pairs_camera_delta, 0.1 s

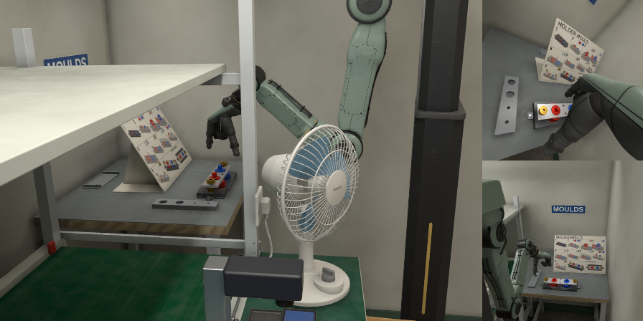R -62 -42 1595, 2 96 28, -69 -19 70, 79, tips 19 -11 148, 19 123 149, 8 52 90, -13 49 80. Base. Camera 1371, -3 -96 -27

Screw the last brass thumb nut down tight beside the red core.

position x=+4 y=-2 z=-2 rotation rx=-0.7 ry=-3.7 rz=-1.4 grip=+1 thumb thumb_x=+0 thumb_y=-3 thumb_z=-1 index index_x=+0 index_y=+2 index_z=-1 middle middle_x=+0 middle_y=+0 middle_z=+0 ring ring_x=+0 ring_y=+0 ring_z=+0 | base forward=+0 left=+0 turn_left=+0.0
